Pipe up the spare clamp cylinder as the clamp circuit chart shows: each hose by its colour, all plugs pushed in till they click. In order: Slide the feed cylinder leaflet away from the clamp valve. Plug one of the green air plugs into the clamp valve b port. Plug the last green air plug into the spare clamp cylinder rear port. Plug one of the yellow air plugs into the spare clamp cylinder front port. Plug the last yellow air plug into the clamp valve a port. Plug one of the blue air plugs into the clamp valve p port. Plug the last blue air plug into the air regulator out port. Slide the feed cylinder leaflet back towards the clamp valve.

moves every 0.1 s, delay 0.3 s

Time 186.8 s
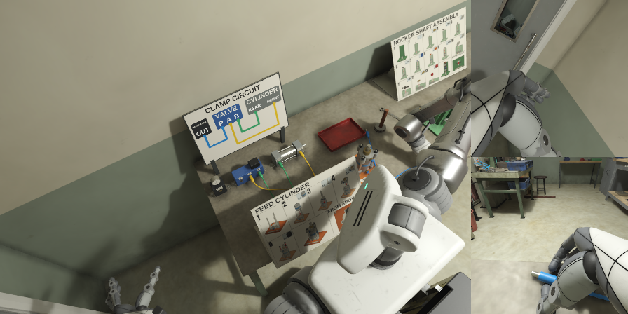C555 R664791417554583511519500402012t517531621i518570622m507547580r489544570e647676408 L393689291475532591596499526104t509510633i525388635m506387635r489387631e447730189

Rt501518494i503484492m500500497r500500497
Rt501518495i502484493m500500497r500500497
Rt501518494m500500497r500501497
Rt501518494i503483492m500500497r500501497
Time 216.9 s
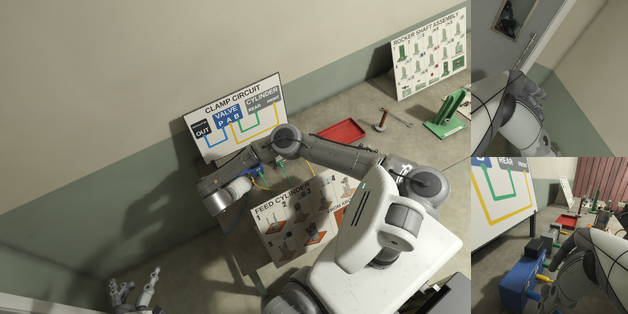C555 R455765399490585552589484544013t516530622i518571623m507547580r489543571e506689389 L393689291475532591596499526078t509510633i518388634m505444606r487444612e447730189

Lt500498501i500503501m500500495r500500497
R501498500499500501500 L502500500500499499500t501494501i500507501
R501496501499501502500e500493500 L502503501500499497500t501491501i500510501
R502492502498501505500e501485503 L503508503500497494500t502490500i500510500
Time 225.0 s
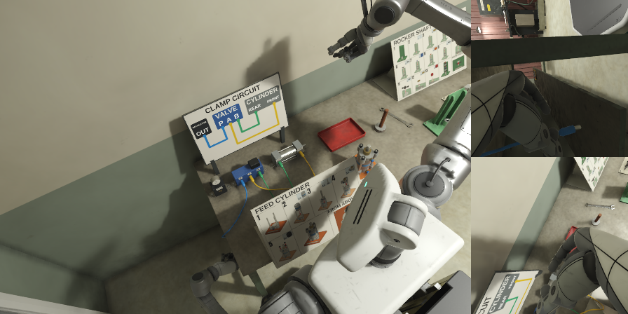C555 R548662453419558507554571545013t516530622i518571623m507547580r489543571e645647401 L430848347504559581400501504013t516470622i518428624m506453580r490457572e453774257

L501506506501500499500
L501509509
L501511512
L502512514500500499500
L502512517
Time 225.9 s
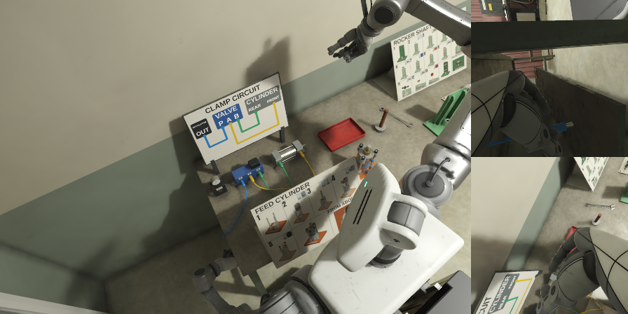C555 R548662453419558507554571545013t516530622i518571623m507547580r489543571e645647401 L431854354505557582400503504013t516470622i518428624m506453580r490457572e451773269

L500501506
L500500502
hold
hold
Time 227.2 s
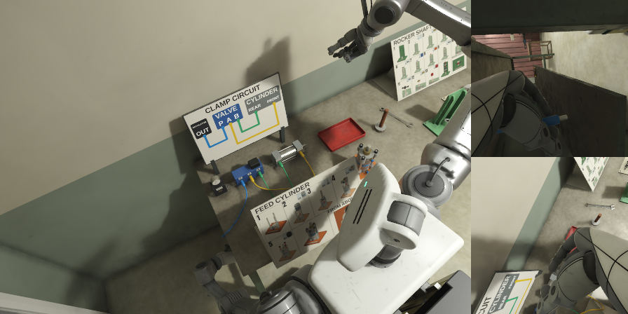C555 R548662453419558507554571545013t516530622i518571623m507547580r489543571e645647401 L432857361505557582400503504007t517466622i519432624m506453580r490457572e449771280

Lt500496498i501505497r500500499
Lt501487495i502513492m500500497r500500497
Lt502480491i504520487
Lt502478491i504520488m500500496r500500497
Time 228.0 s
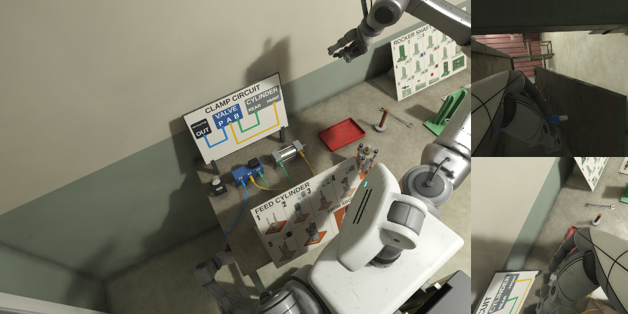C555 R548662453419558507554571545013t516530622i518571623m507547580r489543571e645647401 L432857361505557582400503504000t518461621i520438623m507453577r490457569e449771280

L500498499500500501500t502479491m500500497r500499497
L498496499500501502500t502479491m500500497r500499497
L495493498501503503500t502479490i504520488m500500497
L491490498502505505500t502479490m500499497r499499498
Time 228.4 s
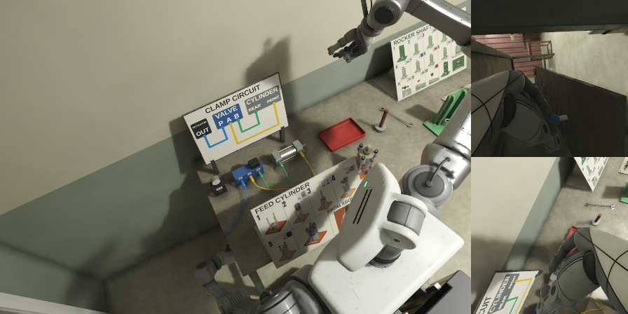C555 R548662453419558507554571545013t516530622i518571623m507547580r489543571e645647401 L432857361505557582400503504000t518460622i519438623m507453573r490457565e449771280

L488486497502506507500t502479490
L485481497502508509500t502479491m500499499r500499499
L482478496502510511500t502479491r500498499
L480475497503511513500t502479491
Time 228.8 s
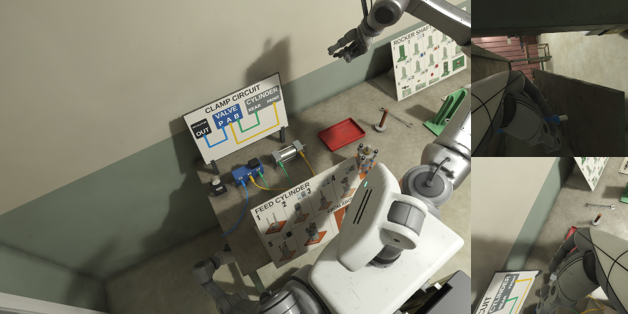C555 R548662453419558507554571545013t516530622i518571623m507547580r489543571e645647401 L430855360506557582400499508000t518460621i520438623m507453569r489455562e448771277

L479473498503512514500t502479490
L480472499503513514500t502479490e485492492
L482472501503513514500t502479490e486491494
L485472502503512514500t502479491
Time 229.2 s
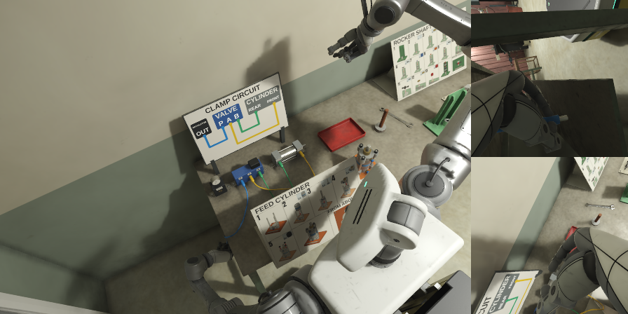C555 R548662453419558507554571545013t516530622i518571623m507547580r489543571e645647401 L423847360508555583404483520000t518460622i520438623m507452568r489453560e443769271

L488471503503512514500t502479491
L490471503503512514500t502479491
L491471504503513514500t502479490
L491471505503513514500t502479490
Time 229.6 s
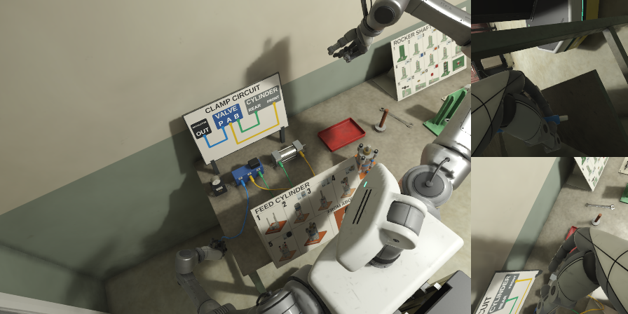C555 R548662453419558507554571545013t516530622i518571623m507547580r489543571e645648401 L415834360512553584416461537000t518460622i520438623m507452568r489453560e435765266

L492471506503513513500t502479490
L493471505503512513500t502479491
L494470505503512514500t502479491
L495470505503512514500t502479491e488489499
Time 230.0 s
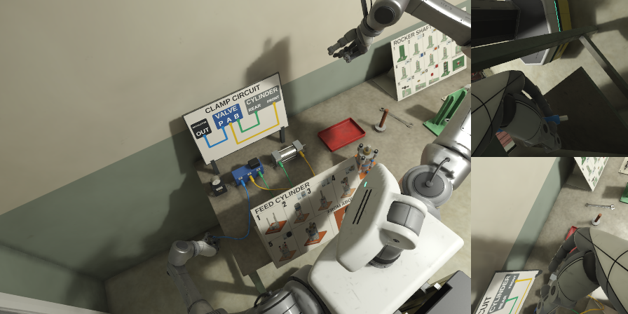C555 R548662453419558507554571545013t516530622i518571623m507547580r489543571e645648401 L412824362516553584431445547000t518460621i520438623m507452568r489453560e430761264

L498470505503513514500t502479490
L500470505503513514500t502479490
L502469505503513514500t502479490
L505469505503512514500t502479491
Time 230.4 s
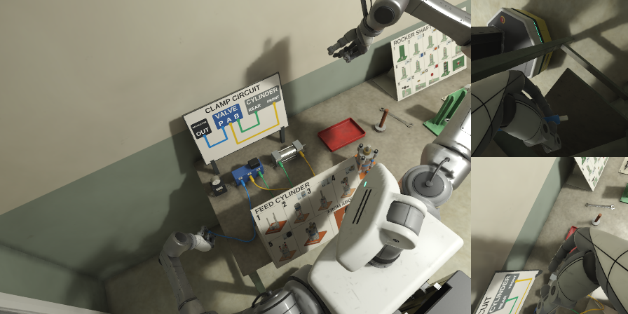C555 R548662453419558507554571545013t516530622i518571623m507547580r489543571e645647401 L409812365519552583453431555000t518460622i520438623m507452568r489453560e424756262

L506469505503512514500t502479491i503520489
L508469505503513514500t502479491
L508469505502513514500t502479490
L509469505502512514500t503479490e490488503
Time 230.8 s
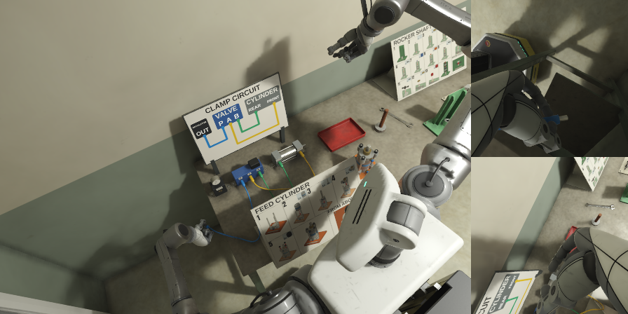C555 R548662453419558507554571545013t516530622i518571623m507547580r489543571e645647401 L410800367523553581478421558000t518460621i520438623m507452568r489453560e419751260

L511472506503512514500t503479490e492491505
L513475508503513514500t503479490
L516480510503513514500t503479490
L519485513503512514500t503479490
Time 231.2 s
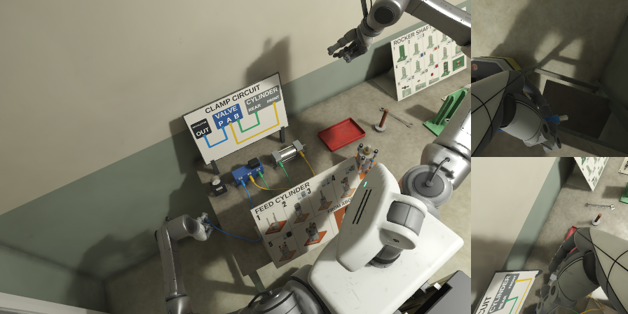C555 R548662453419558507554571545013t516530622i518571623m507547580r489543571e645647401 L413787369526555579505417556000t518460621i519438623m507452568r489453560e414745260

L522491516503512513500t503479490
L524497519502512513500t503479490
L524501520502511512500t503479490
L522504521502510511500t503479490
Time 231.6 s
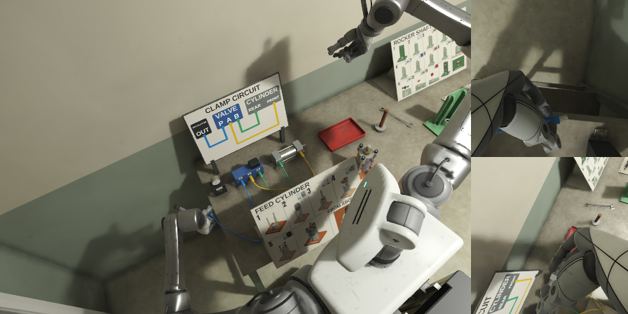C555 R548662453419558507554571545013t516530622i518571623m507547580r489543571e645648401 L420779373529557577531419549000t518460621i519437623m507452568r489453560e412741263

L518506518502508509500t503479491
L514507516502506507500t503479491
L509506511501504505500t503479490e507506513
L506505508501502503500t503479490
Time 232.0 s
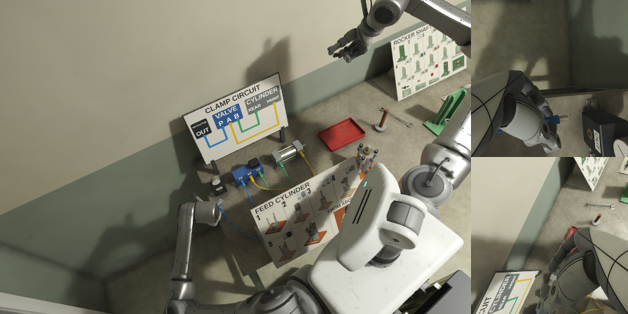C555 R548662453419558507554571545013t516530622i518571623m507547580r489543571e645648401 L430780382531560574552424540000t518460621i519437623m507452568r489453560e412741271

L503503505t503479490
Lt503479490
Lt503479490
Lt503479490
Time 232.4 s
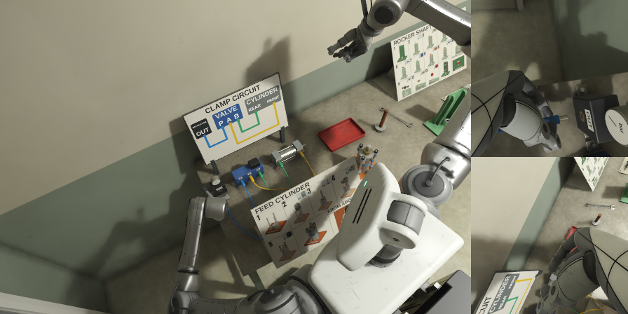C555 R548662453419558507554571545013t516530622i518571623m507547580r489543571e646647401 L434782387531561573560428535000t518460621i519437623m507452568r489453560e414743277

Lt503479490
L500500498500501501500t503479490
L499500499t503479490
L497499504t503479490
L495499509501500500500t503479490
L495500511t503479490
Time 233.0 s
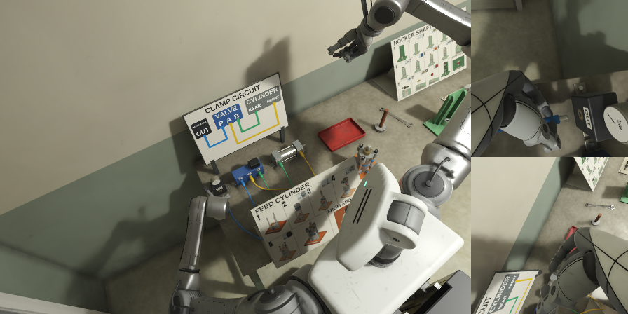C555 R548662453419558507554571545013t516530622i518571623m507547580r489543571e646647401 L434783388531561573561428534000t518460621i519437623m507452568r489453560e415744277

L495500509t503479490
L496499506t503479490
L498498504t503479490
L499499502t503479490
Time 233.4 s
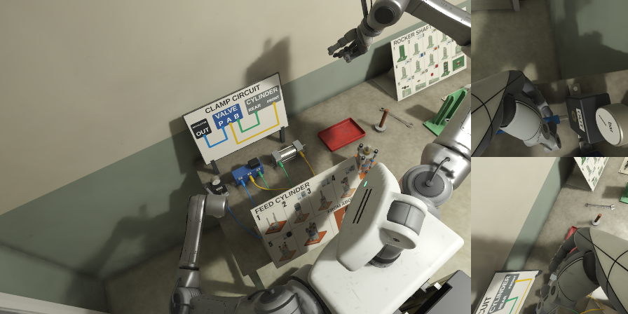C555 R548662453419558507554571545013t516530622i518571623m507547580r489543571e646647401 L433783391531561573561428533000t518460621i519437623m507452568r489453560e415743280

L499500502t502479491
L499502502t502479491
Lt502479491
L499502502t502479491
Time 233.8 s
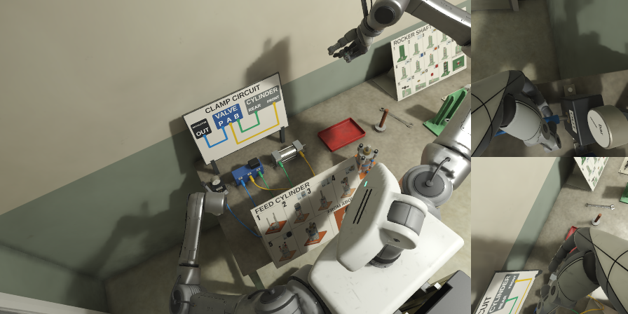C555 R548662453419558507554571545013t516530622i518571623m507547580r489543571e646647401 L432783393531561573561428534000t518460621i519437623m507452568r489453560e415743281

L499502502t502479491
L499502502t502479491
L499502503t502479491
L499500503t502479491
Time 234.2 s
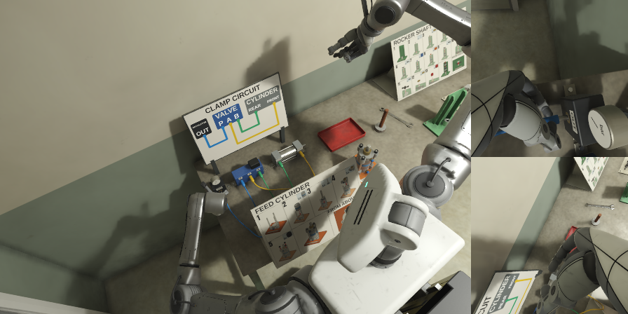C555 R548662453419558507554571545013t516530622i518571623m507547580r489543571e645647401 L432784393531561573561428533000t518460621i519438623m507452568r489453560e415743282

L498498504t502479491
L497497505t502479491
L497498505t502479491
L497498505t502479491
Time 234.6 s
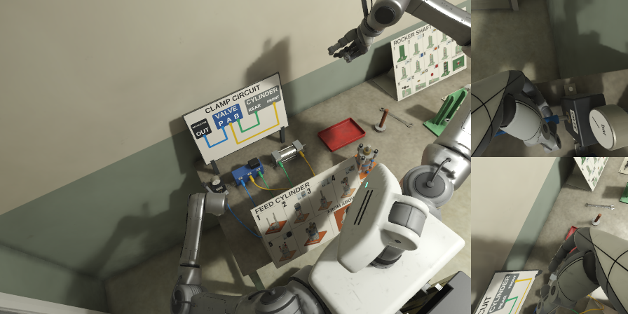C555 R548662453419558507554571545013t516530622i518571623m507547580r489543571e645647401 L432784393531561573561428533000t518460621i519438623m507452568r489453560e415743282

Lt502479491i504521488
Lt502479491
Lt502479491
L498499505501500501500t502479491
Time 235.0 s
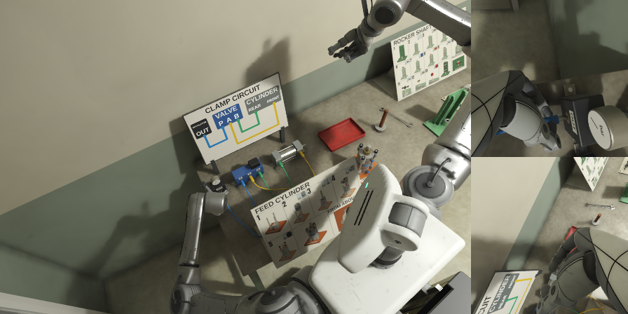C555 R548661453419558507554571545013t516530622i518571623m507547580r489543571e645647401 L432784393531561573561428534000t518460621i519437623m507452568r489453560e415743282

L499499501t502479491
L501498498t502479491
L501497497t502479491
L500495498t502479491
